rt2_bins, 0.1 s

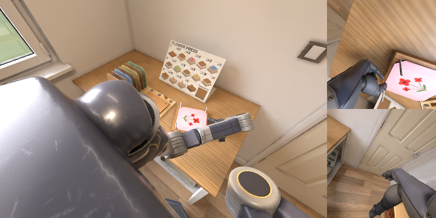R 421 -257 1054, 0 0 -100, 100 0 0, 96, tips 15 -12 123, 21 106 124, 4 106 125, -13 107 122, -28 104 102. L 543 303 856, 0 91 -41, -34 38 86, 4, tips 15 -33 124, 15 -61 125, 6 -44 74, -10 -41 65, -21 -39 59. Base. Head 58 50. Camera 75 66 1506, 34 54 -77, 85 -53 0

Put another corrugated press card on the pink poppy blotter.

0 128 128 128 128 128 128 0 128 128 128 128 128 128 128 128 128 128 128 128 128 128 128 129 127 134 128 128 128 244 128 128 128 128 128 128 128 128 128 128 128 128 128 128 128 128 128 128 128 128
